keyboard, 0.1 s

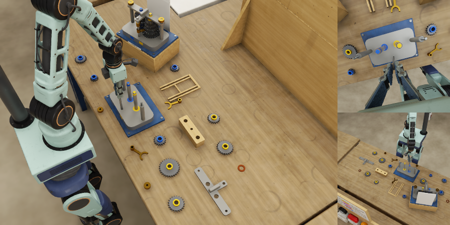R -209 1144 919, -1 100 -1, 50 0 -86, 9. Base. Camera 1301, 0 81 58, 100 0 0

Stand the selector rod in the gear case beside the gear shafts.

> f1 x8
